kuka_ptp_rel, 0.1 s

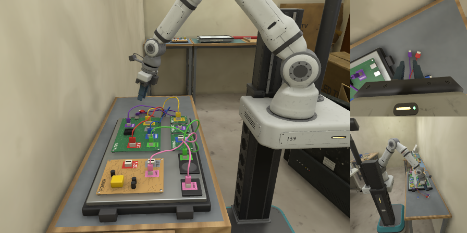R joints 115 36 105 4 20 -6, -184 -546 96, -11 -30 -95, -93 36 0, 22. Torso joints 551. Base. Camera 873 -448 468, -91 4 -41, 5 100 -1

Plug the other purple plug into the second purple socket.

PTP_REL {A1 0.12, A2 1.74, A3 -0.32, A4 0.26, A5 -1.90, A6 0.05}
